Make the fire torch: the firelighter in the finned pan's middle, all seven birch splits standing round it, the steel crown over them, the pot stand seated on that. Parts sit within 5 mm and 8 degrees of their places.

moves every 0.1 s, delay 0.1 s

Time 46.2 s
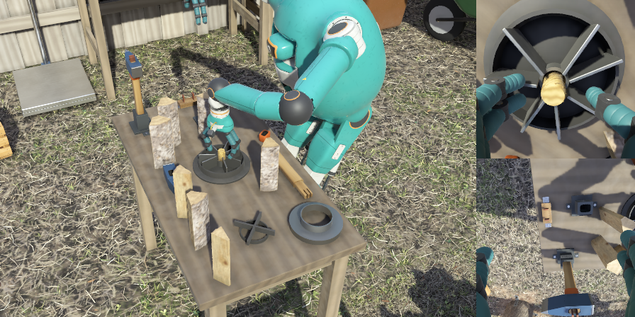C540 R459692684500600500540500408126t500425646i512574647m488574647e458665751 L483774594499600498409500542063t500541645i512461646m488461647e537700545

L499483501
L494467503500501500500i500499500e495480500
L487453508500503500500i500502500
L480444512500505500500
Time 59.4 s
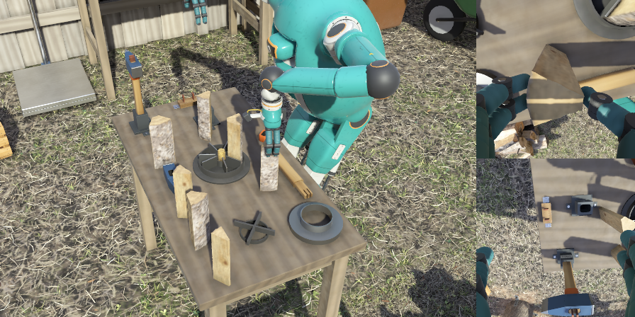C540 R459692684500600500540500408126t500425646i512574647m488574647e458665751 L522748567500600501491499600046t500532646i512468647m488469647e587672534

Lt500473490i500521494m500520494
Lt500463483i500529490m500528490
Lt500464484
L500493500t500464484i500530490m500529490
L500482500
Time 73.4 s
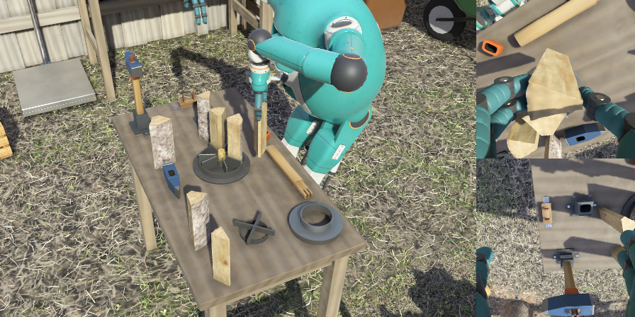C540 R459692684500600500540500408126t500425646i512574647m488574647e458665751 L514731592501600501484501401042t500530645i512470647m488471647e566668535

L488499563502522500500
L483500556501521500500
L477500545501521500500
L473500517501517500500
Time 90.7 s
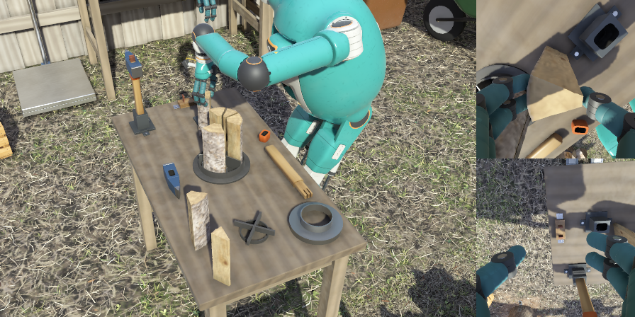C540 R468701701500600500540500408063t500460646i512539646m488539646e472663773 L471748634500600500545500589044t500530645i512469647m488470647e509688570

L500493500t500464484i500530490m500529490
L500482500
L499472500
L500466500
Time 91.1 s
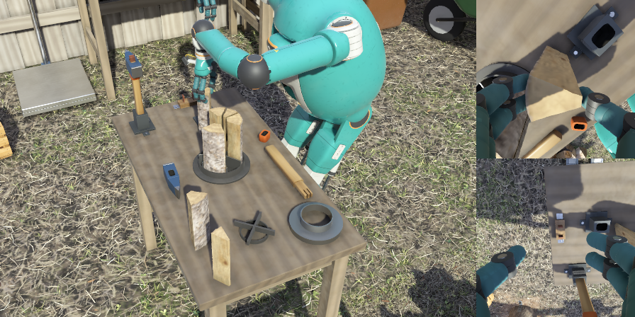C540 R468701701500600500540500408063t500460646i512539646m488539646e472663773 L471743634500600500545500589042t500529645i512469646m488470646e509687570

L500472500
L500486500
hold
hold
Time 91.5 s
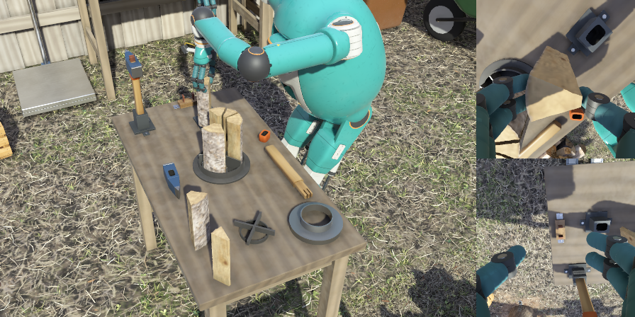C540 R468701701500600500540500408063t500460646i512539646m488539646e472663773 L471734634500600500545500589042t500529645i512469646m488470646e509681570

L511499497499496500500e504495494
L524498493499492500500e510494486
L540497488500488500500e517496477
L552497484500484500500e524495470
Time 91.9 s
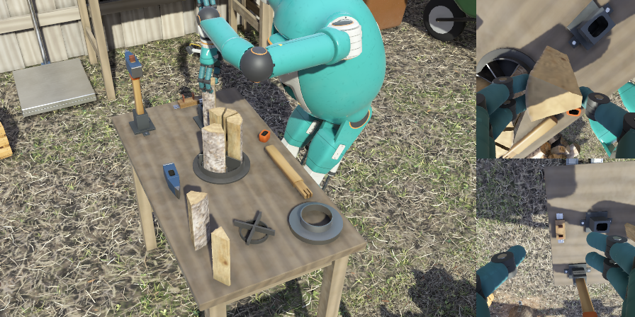C540 R468701701500600500540500408063t500460646i512539646m488539646e472663773 L477733632500600500538501592042t500529645i512469646m488470646e511680567

L559498479500481499500e529494468
L558497476500480499500e534492467
L554497469499478499500
L548496461499477500500
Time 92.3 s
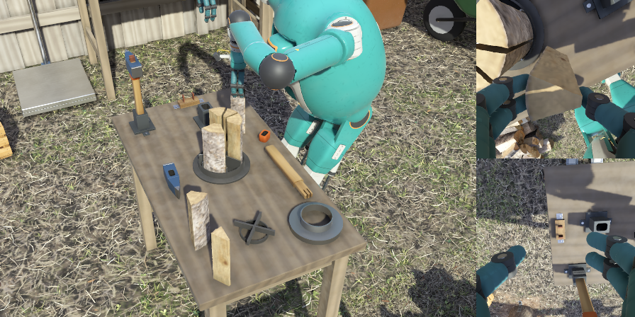C540 R468701701500600500540500408063t500460646i512539646m488539646e472663773 L502733622500600499511501599042t500529645i512469646m488470646e523677554

L535497451499476500500
L520497444499477499500
L502497440499479499500
L488497439499482499500e550493487
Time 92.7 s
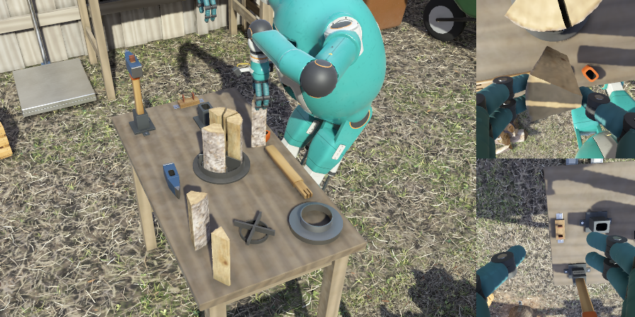C540 R468701701500600500540500408063t500460646i512539646m488539646e472663773 L514731601500600498476502597042t500529645i512469646m488470646e549674539

L480498440499483500500e537494493
L477498444499483500500e522497497
L475499461498482500500e503500499
L474498482498482501500
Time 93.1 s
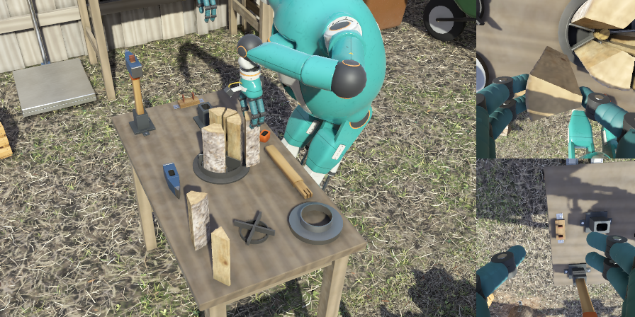C540 R468701701500600500540500408063t500460646i512539646m488539646e472663773 L506731576501600498452502587042t500529645i512469646m488470646e566672534

L477499504499488501500
L482499515
L490499513
L497499506499500500500
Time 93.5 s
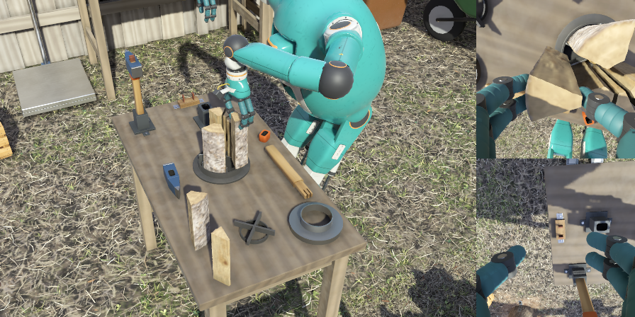C540 R468701701500600500540500408063t500460646i512539646m488539646e472663773 L497730578501600497440503580042t500529645i512469646m488470646e558673536

L500500501
L500500500
L499500501
L495503504501500500500
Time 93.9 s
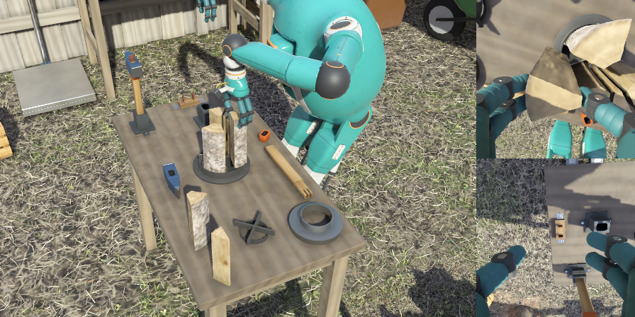C540 R468701701500600500540500408063t500460646i512539646m488539646e472663773 L497730578501600497440503580042t500529645i512469646m488470646e556673536

L491507507502499500500
L491511509502499500500
L492512510
L493512510
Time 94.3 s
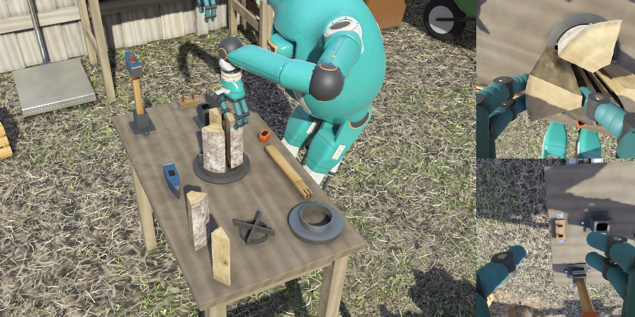C540 R468701701500600500540500408063t500460646i512539646m488539646e472663773 L493734581501600499439501579042t500529645i512469646m488470646e553675537

L494510509
L495508507
L496507505t500466486
L498508502
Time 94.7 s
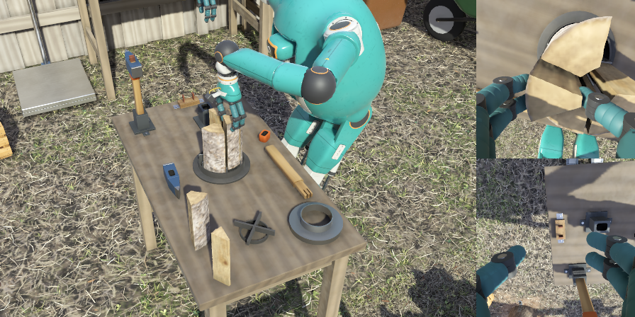C540 R468701701500600500540500408063t500460646i512539646m488539646e472663773 L491738585501600499439501579042t500529645i512469646m488470646e548678538

L500511501
L500512500
L500513500
L500511500
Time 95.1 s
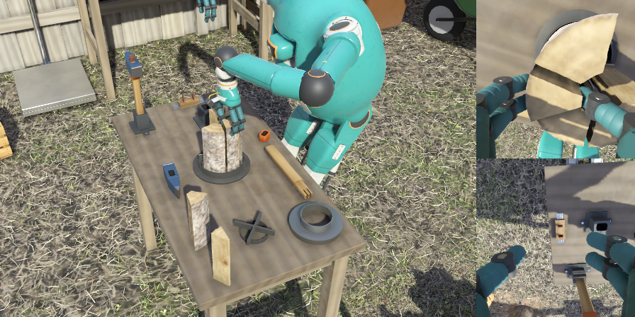C540 R468701701500600500540500408063t500460646i512539646m488539646e472663773 L490743585501600499439501579042t500529645i512469646m488470646e547681538

L501509501
hold
L500501500
hold
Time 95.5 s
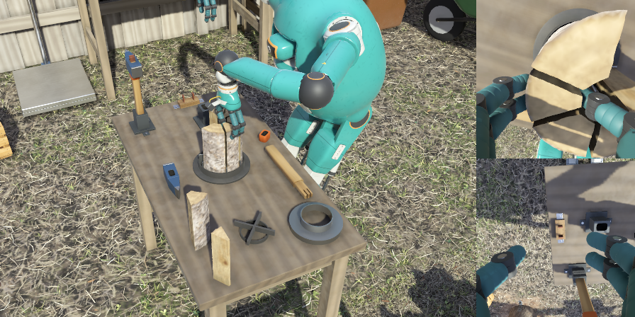C540 R468701701500600500540500408063t500460646i512539646m488539646e472663773 L490746585501600499439501579042t500529645i512469646m488470646e547682538

hold
L500502500t500473490i500523493m500523493
Lt500491498i500508499m500508499
L500501500t500501500i500499500m500499500
Lt500502500i500498500m500498500
Lt500503500i500497500m500497500
Lt500504500i500496500m500496500
Lt500510500i500492500m500492500
Lt500508500i500494500m500494500
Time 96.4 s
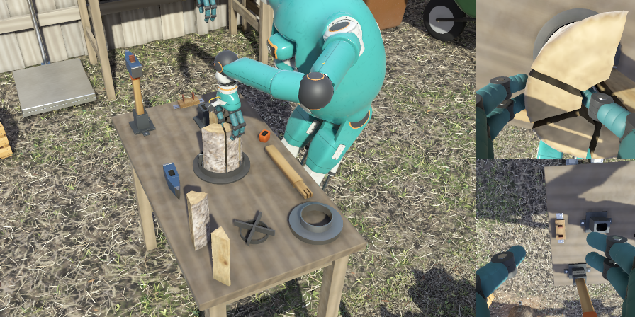C540 R468701701500600500540500408063t500460646i512539646m488539646e472663773 L490746585501600499439501579050t500533645i512465647m488466647e547683538

Li500497500
hold
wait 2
L500498500
L500489500
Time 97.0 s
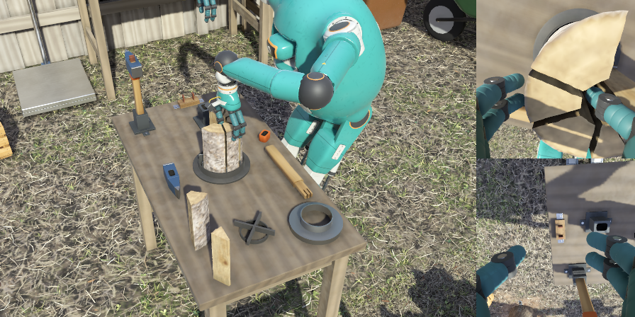C540 R468701701500600500540500408063t500460646i512539646m488539646e472663773 L490746585501600499439501579063t500540645i512460647m488461647e547683538

L500476499500499500500
L499459494500494500500e505478500
L498448487500487500500e508473500
L498452477500475500500e513475499
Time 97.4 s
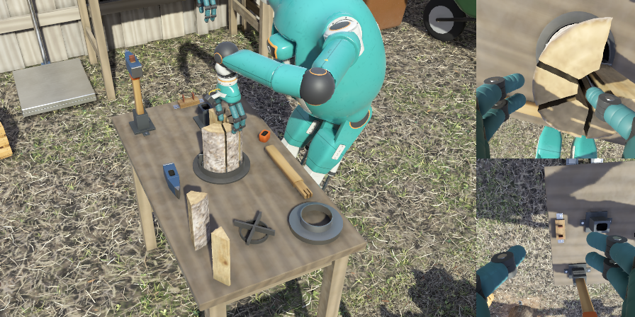C540 R468701701500600500540500408063t500460646i512539646m488539646e472663773 L490736584501600499436501577063t500540645i512460647m488461647e548678538

L498464466500464500500e517484497
L498479459500457500500e518491496
L498492457499454500500e517495496
L498499456499453500500
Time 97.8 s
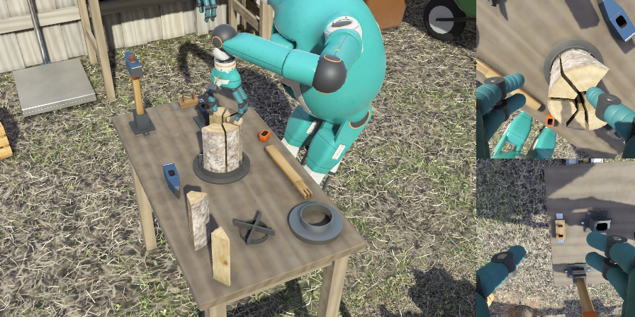C540 R468701701500600500540500408063t500460646i512539646m488539646e472663773 L489720571501600500407501538063t500540645i512460647m488461647e555670537

L497500456499452501500
L498502455499452501500
L498500455499453500500
L498500456499453500500
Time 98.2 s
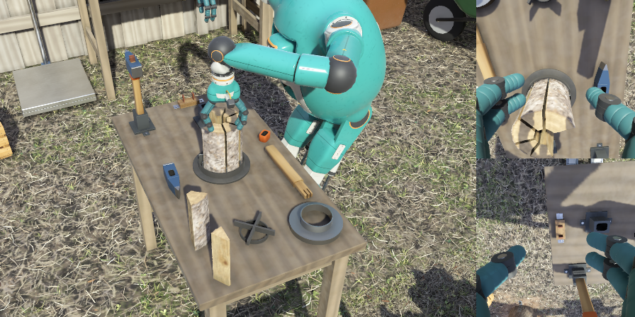C540 R468701701500600500540500408063t500460646i512539646m488539646e472663773 L488720552500600500405500468063t500540645i512460647m488461647e560669536

L497501456499452501500
L497500456499452501500
L497500456499453500500e495497502
L497500456499453500500e491499502
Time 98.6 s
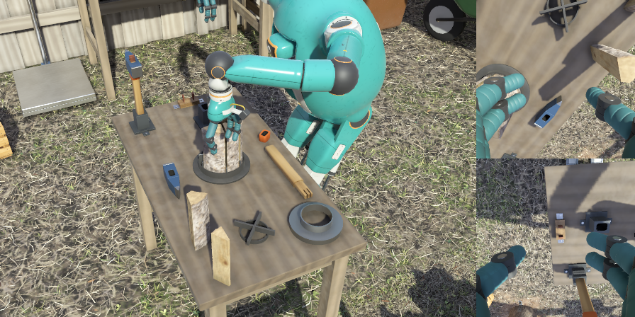C540 R468701701500600500540500408063t500460646i512539646m488539646e472663773 L487720533500600500450500414063t500540645i512460647m488461647e561670536

L498500457499453501500e491500502
L498503457499453500500
L497503458499455500500
L498515462499459500500
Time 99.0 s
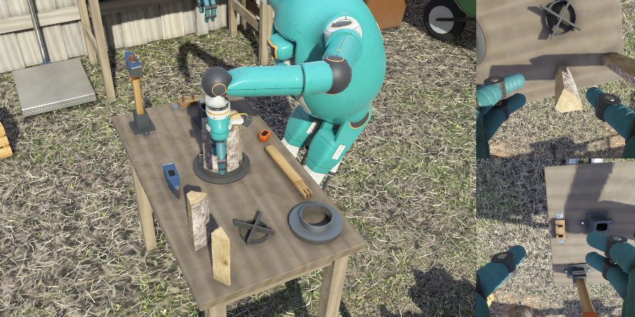C540 R468701701500600500540500408063t500460646i512539646m488539646e472663773 L486720514500600500518500402063t500540645i512460647m488461647e556670537

L499522467499465500500
L500526479499477500500
L499525491499489501500
L500516497
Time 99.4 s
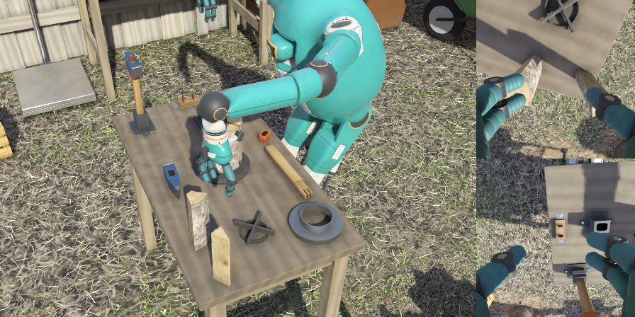C540 R468701701500600500540500408063t500460646i512539646m488539646e472663773 L485728500501600501564500423063t500540645i512460647m488461647e548675539

L500505499499500500500
hold
hold
hold
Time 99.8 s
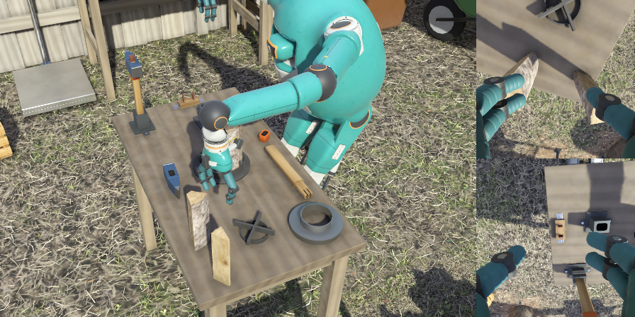C540 R468701701500600500540500408063t500460646i512539646m488539646e472663773 L485732499500600500566500425063t500540645i512460647m488461647e549677538

B502504500
B504511500
B507519500
B510526500
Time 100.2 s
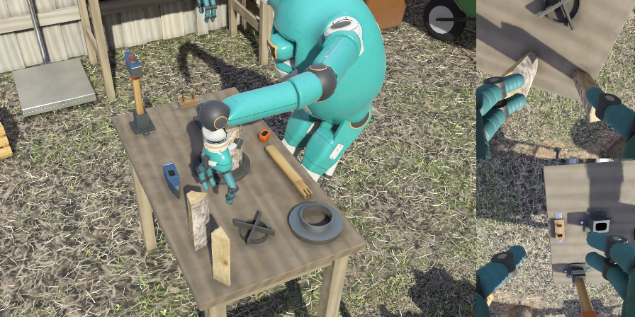C540 R468701700500600500540500408063t500460646i512539646m488539646e472663771 L485732498500600499566499425063t500540645i512460647m488461647e549677536

B512530500
B513532500
B513531500
B511528500
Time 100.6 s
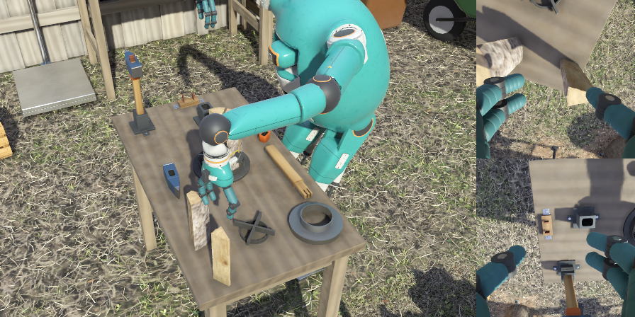C540 R469701686500600500540500408063t500460646i512539646m488539646e472663757 L486732484500600500566500425063t500540645i512460647m488461647e549677523

B509523500
B507517500
B504509500
hold
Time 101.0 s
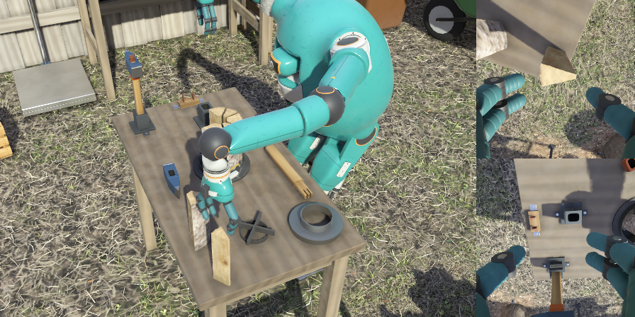C540 R469701674500600500540500408063t500460646i512539646m488539646e473663746 L486732472500600500566500425063t500540645i512460647m488461647e550677512

hold
hold
hold
hold
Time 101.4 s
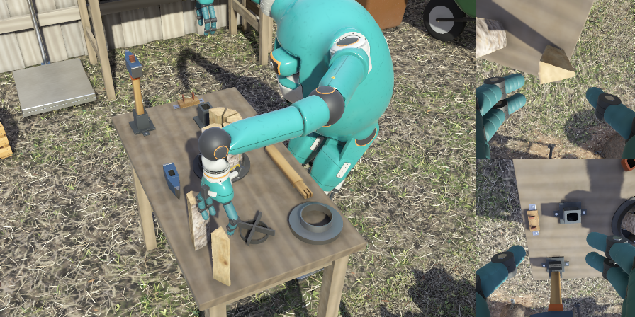C540 R469701675500600500540500408063t500460646i512539646m488539646e473663746 L486732473500600500566500425063t500540645i512460647m488461647e550677511

hold
hold
L501509501
L501519501500499500500
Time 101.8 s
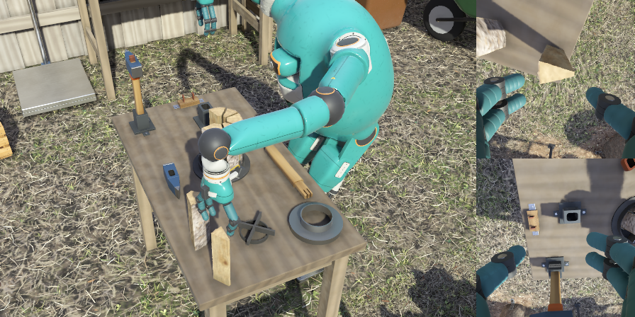C540 R469701674500600500540500408063t500460646i512539646m488539646e473663746 L486732472500600500566500425063t500540645i512460647m488461647e550677511

L501527501
L501530501
L501527501
L500521501
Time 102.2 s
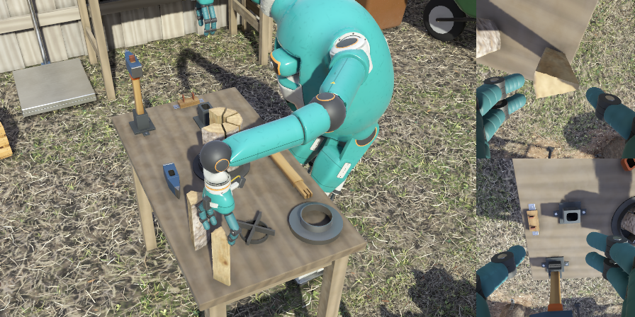C540 R469701674500600500540500408063t500460646i512539646m488539646e473663746 L486742473500600500567500425063t500540645i512460647m488461647e551681510

L500512500
L500504500
hold
hold
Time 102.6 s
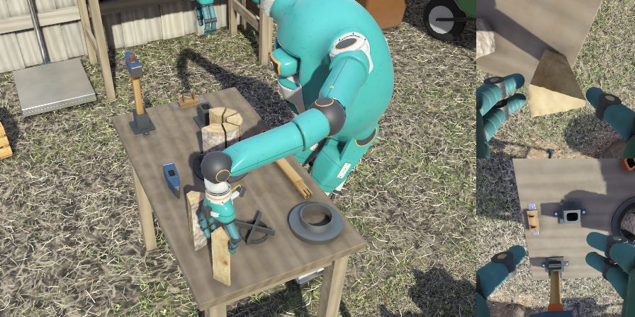C540 R469701674500600500540500408063t500460646i512539646m488539646e473663746 L486748473500600500567500425063t500540645i512460647m488461647e551684510

Lt500495501i500505500m500505500
hold
Li500505500m500505500
Lt500495500i500505500m500505500
Lt500495500i500505500m500505500
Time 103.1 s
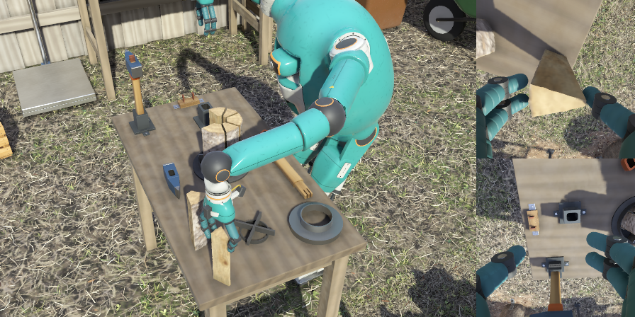C540 R469701674500600500540500408063t500460646i512539646m488539646e473663746 L486748473500600500567500425055t500536646i512464647m488465647e551683510

Lt500494500i500505500m500505500
Lt500495500i500505500m500505500
Lt500500499i500501500m500501500
Lt500486496i500510498m500510498
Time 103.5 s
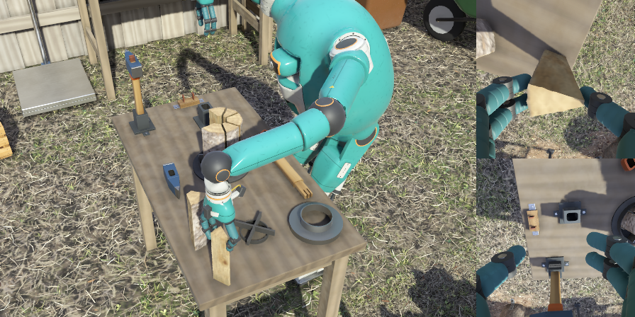C540 R469701674500600500540500408063t500460646i512539646m488539646e473663746 L486748473500600500567500425046t500532646i512469647m488469647e551683510

Lt500472490i500520494m500520494
Lt500463484i500529490m500528490
hold
L500493500t500465484i500530490m500529490
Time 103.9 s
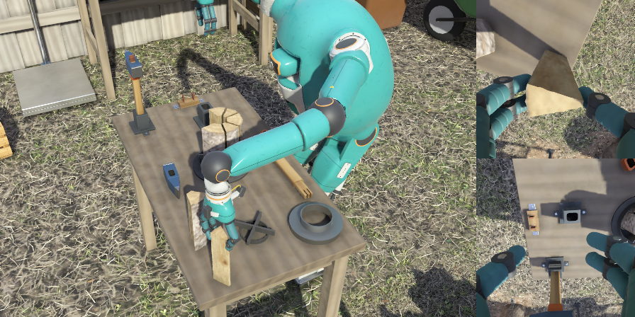C540 R469701674500600500540500408063t500460646i512539646m488539646e473663746 L486748473500600500567500425043t500529645i512469646m488470646e551684510

L500482500t500465485
L500471500
L500466500
L500472500
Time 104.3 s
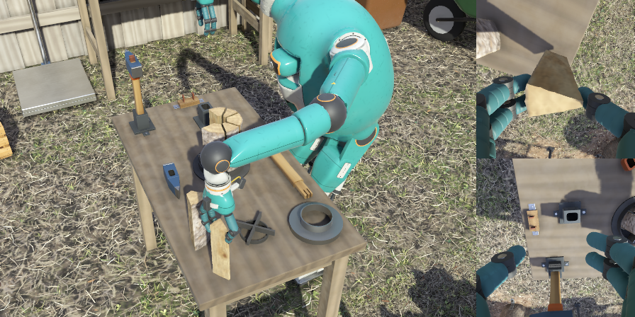C540 R469701674500600500540500408063t500460646i512539646m488539646e473663746 L486740473500600500566500425042t500529645i512469646m488470646e551681510

L500487500
hold
L500500500
hold
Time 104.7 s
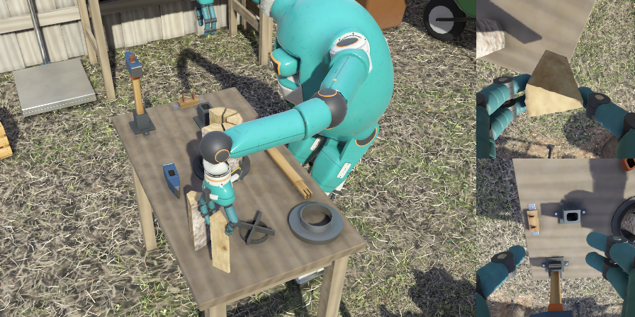C540 R469701674500600500540500408063t500460646i512539646m488539646e473663746 L486734473500600500567500425042t500529645i512469646m488470646e551678510

L500499505500505500500
L501500512500514500500
L503500522501527501500
L505499533501540500500
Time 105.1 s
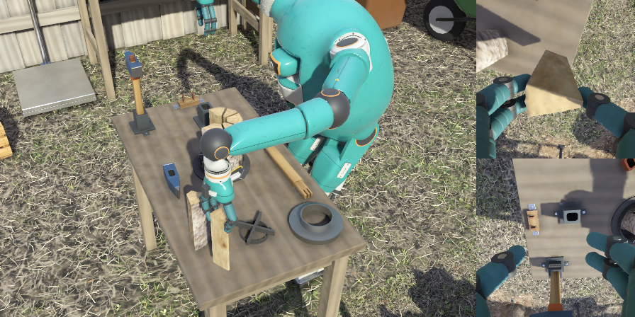C540 R469701674500600500540500408063t500460646i512539646m488539646e473663746 L487734476500600500555500416042t500529645i512469646m488470646e553677510

L505498540501548500500
L505498542501551500500
L505499542501552500500
L505498541501552500500
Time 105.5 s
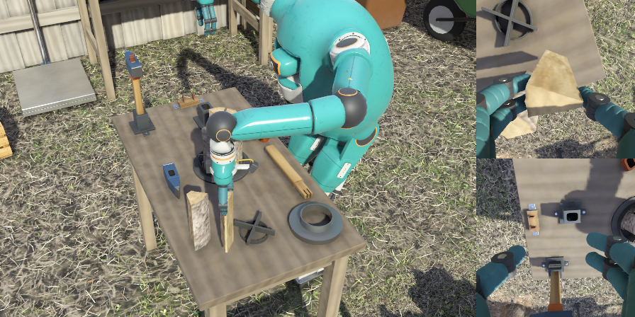C540 R469701674500600500540500408063t500460646i512539646m488539646e473663746 L489734493500600500486500401042t500529645i512469646m488470646e562675508

L505498541501551500500e509495499
L504499542501551500500e506494500
L502499542501551500500
L499498542501552500500
